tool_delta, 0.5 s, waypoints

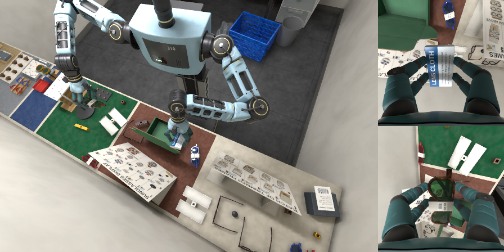R -624 757 447, -12 93 -36, 30 38 88, 44, tips 19 -29 131, 19 31 131, -19 31 131, -19 -31 131. L -126 746 220, -12 93 -36, 95 0 -32, 44, tips 19 29 131, 19 -32 131, -19 -31 131, -19 30 131. Base. Camera 1112, -10 93 35, 99 11 0

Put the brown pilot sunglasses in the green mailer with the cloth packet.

R498500500500500500486t500509498i500486497m500486497r500513497 L500502500500500500485t500492498i500513497m500514497r500488497 B405535416
